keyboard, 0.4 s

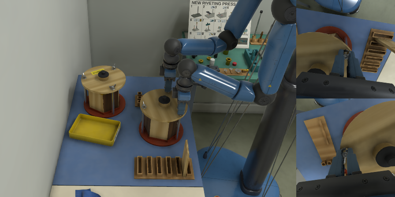R 143 957 1220, 0 100 0, -1 0 -100, 13. L 192 956 1063, 1 100 0, -1 0 -100, 13. Base. Camera 1149, 3 64 76, 100 -5 0

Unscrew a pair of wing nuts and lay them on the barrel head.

R> z24 L> f1 z27
